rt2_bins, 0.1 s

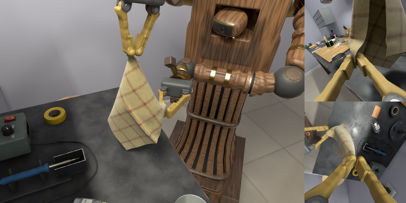R 598 -167 1050, 23 -6 -97, 80 -56 23, 0. L 548 -102 867, 100 2 -4, 2 -100 -8, 1. Camera 997 23 1261, -74 -27 -62, -36 93 2

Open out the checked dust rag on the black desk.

0 133 126 128 123 126 141 248 129 130 130 129 132 124 255
